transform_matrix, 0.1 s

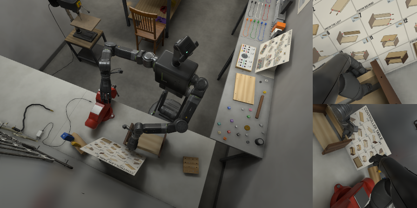R 396 -332 330, 10 -14 -99, 82 57 0, 96, tips 15 -31 112, 21 124 112, 4 124 114, -12 124 110, -29 120 89. L 609 -46 81, 4 -21 -98, -98 -20 0, 8, tips 15 -34 124, 21 -57 126, 3 -58 125, -12 -58 121, -28 -57 110. Base. Camera 682 257 1380, -34 -22 -91, -52 86 -1
right matrix: -0.565 0.819 0.096 0.396 0.808 0.573 -0.139 -0.332 -0.169 -0.001 -0.986 0.330; gripper: 0.096; thumb: 0.015 -0.031 0.112; index: 0.021 0.124 0.112; middle: 0.004 0.124 0.114; ring: -0.012 0.124 0.110; little: -0.029 0.120 0.089
left matrix: 0.198 -0.979 0.041 0.609 -0.957 -0.202 -0.209 -0.046 0.213 0.002 -0.977 0.081; gripper: 0.008; thumb: 0.015 -0.034 0.124; index: 0.021 -0.057 0.126; middle: 0.003 -0.058 0.125; ring: -0.012 -0.058 0.121; little: -0.028 -0.057 0.110
base: 0.000 0.000 0.000

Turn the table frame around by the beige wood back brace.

right matrix: -0.565 0.820 0.096 0.396 0.808 0.573 -0.139 -0.333 -0.169 -0.001 -0.986 0.330; thumb: 0.015 -0.031 0.111; little: -0.030 0.120 0.089
left matrix: 0.205 -0.978 0.039 0.608 -0.956 -0.209 -0.205 -0.046 0.209 0.005 -0.978 0.083; gripper: 0.005; thumb: 0.016 -0.033 0.124; middle: 0.004 -0.058 0.125
